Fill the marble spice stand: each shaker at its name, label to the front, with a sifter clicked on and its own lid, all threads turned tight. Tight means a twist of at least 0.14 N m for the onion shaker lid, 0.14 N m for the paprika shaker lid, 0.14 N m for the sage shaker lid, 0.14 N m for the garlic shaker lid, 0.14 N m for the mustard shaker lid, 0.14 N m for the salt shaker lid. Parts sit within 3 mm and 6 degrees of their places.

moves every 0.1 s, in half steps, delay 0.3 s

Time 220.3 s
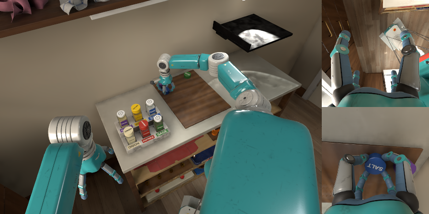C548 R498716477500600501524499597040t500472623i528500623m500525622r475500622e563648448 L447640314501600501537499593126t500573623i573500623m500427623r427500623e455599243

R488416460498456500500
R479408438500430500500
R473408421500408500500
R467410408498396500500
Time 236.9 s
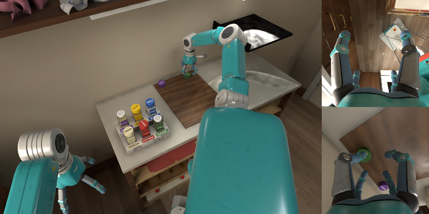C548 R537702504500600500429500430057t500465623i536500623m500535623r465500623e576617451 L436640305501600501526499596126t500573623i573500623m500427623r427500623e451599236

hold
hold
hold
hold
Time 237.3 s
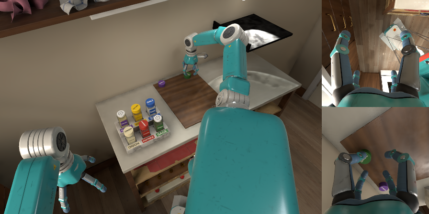C548 R537702504500600500428500430057t500465623i536500623m500535623r465500623e576617451 L435640306501600501527499596126t500573623i573500623m500427623r427500623e451599236

hold
R498502510 B500500500
R493508519500496500500
R488512524500472500500
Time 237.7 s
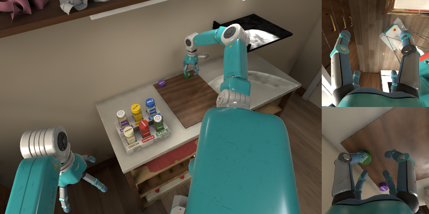C548 R538702504500600500428500430057t500465623i536500623m500535623r465500623e577617451 L436640306500600501527499596126t500573623i573500623m500427623r427500623e451599237

R488512524500444498500
R488510522500424500500
R490510522500422500500
R493508519500446500500
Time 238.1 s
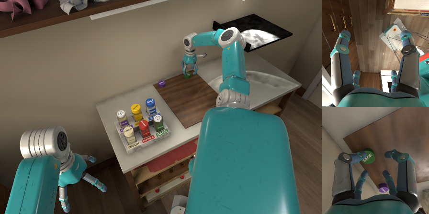C548 R536704508500600500439500421057t500465623i536500623m500535623r465500623e575621452 L436640306500600501527499596126t500573623i573500623m500427623r427500623e451599237

R495504513500474500500
R499502506500490500500
R500500502
hold
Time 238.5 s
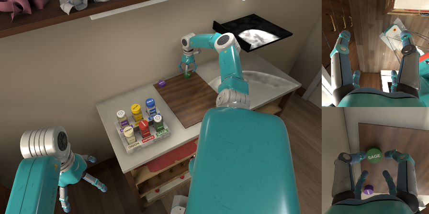C548 R534707512500600499480499402057t500465623i536500623m500535623r465500623e571629454 L436640306500600501527499596126t500573623i573500623m500427623r427500623e451599237

R500498500
hold
R502498500
hold
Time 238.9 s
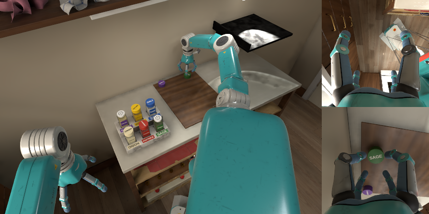C548 R533707513500600500482500402057t500465623i536500623m500535623r465500623e570630455 L436640306500600501527499596126t500573623i573500623m500427623r427500623e451599237

hold
hold
R506512501502498500500
R508526502
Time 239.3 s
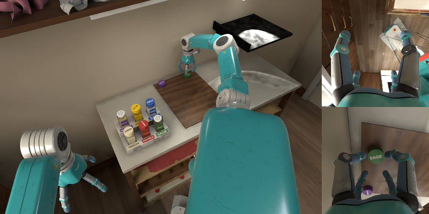C548 R533707513500600500482500402057t500465623i536500623m500535623r465500623e570630455 L436640306500600501527499596126t500573623i573500623m500427623r427500623e451599237

R508534502500500500500
R506532501
R504526501
R502514500
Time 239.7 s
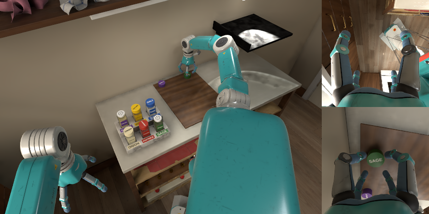C548 R534711513500600500483500401057t500465623i536500623m500535623r465500623e570631455 L436640306500600501527499596126t500573623i573500623m500427623r427500623e451599237

R500506498
hold
hold
R502496500t500503500i496500500m500496500r504500500
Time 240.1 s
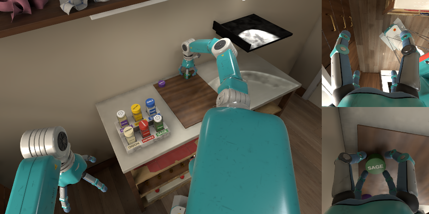C548 R535717513500600500483500401057t500465623i536500623m500535623r465500623e569635455 L436640306500600501527499596126t500573623i573500623m500427623r427500623e451599237

Rt500504500m500495500r505500500
Ri495500500m500495500
Rt500504500i496500500m500495500r505500500
Rt500504500i496500500m500495500r504500500
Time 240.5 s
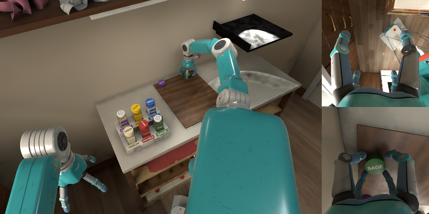C548 R535717513500600500483500402055t500466623i535500623m500534623r466500623e569635455 L436640306500600501527499596126t500573623i573500623m500427623r427500623e451599237

Ri496500500m500495500r504500500
Rt500504501i496500500m500495500r504500500
Rt500499500i496500500m500500499r502500500
Rt500504499i493500498m500492497r507500498
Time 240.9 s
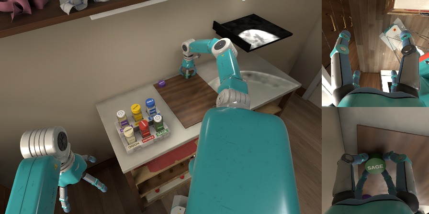C548 R535717513500600500483500402044t500471623i530500623m500529623r471500623e569635455 L436640306500600501527499596126t500573623i573500623m500427623r427500623e451599237

Rt500513495i481500492m500480491r519500492
Rt500521490i471500485m500470484r530500484
Rt500522490i470500484m500469484r531500483
hold
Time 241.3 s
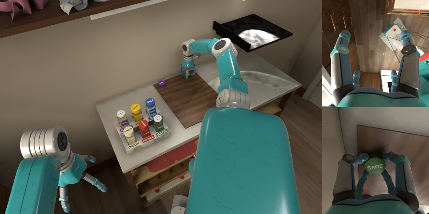C548 R535717513500600500483500402041t500472623i527500623m500527623r473500623e569635455 L436640306500600501527499596126t500573623i573500623m500427623r427500623e451599237

Rr530500484
hold
hold
R499482496
